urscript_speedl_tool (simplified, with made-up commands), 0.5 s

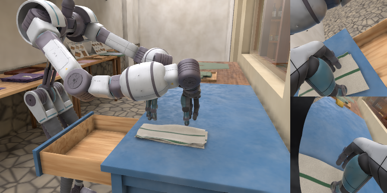R 186 378 951, -1 100 2, 44 -1 90, 50, tips 21 23 153, 30 93 154, 6 93 154. L 31 378 1017, -1 100 1, 22 -1 97, 50, tips 22 -23 153, 30 -93 155, 6 -94 154. Base. Camera 1272, 0 28 96, 100 2 0

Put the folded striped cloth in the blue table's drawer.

right: speedl(in_tool([-0.002, 0.001, 0.003, 0.02, -0.01, -0.02]), a=5)
right: rq_move(148)
right: set_thumb([0.000, 0.000, 0.000])
right: set_index([0.000, 0.000, 0.000])
right: set_middle([0.000, 0.000, 0.000])
left: speedl(in_tool([0.000, -0.003, 0.001, 0.00, 0.00, 0.00]), a=5)
left: rq_move(148)
left: set_thumb([0.000, 0.000, 0.000])
left: set_index([0.000, 0.000, 0.000])
left: set_middle([0.000, 0.000, 0.000])
set_base([0.000, 0.000, 0.000])
